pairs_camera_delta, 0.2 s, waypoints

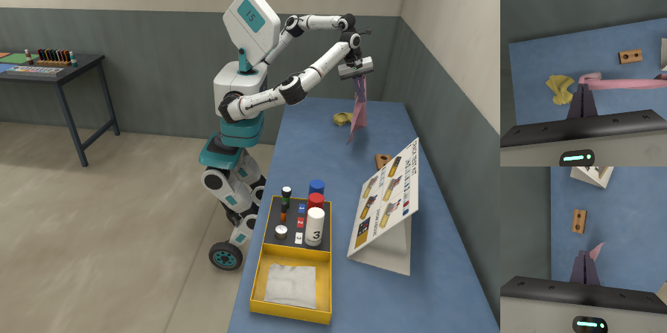R 473 -287 1436, 36 74 56, -92 19 34, 2. L 516 -429 1622, 35 80 48, -19 56 -81, 2. Base. Camera 888, -1 -82 -57

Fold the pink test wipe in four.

R: position x=+0 y=+0 z=+0 rotation rx=+0.0 ry=+0.0 rz=-0.1 grip=-2 | L: grip=+1 | base forward=+0 left=+0 turn_left=+0.0
